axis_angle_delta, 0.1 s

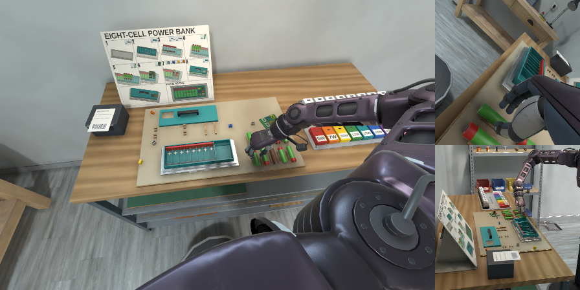R 339 -312 47, 0 0 -100, 35 94 0, 19, tips 12 23 104, 20 55 106, 5 55 105, -8 34 55, -18 32 50. Base. Camera 113 -36 612, 49 -25 -84, -46 -89 0

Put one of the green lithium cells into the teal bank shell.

position: 0.0 0.0 -0.1; rotation: -0.95 -0.29 0.10 0.2; gripper: 1.9; thumb: 0.0 0.0 0.0; index: 0.0 0.0 0.0; middle: 0.0 0.0 0.0; ring: 0.0 0.0 0.0; little: 0.0 0.0 0.0
base: 0.0 0.0 0.0
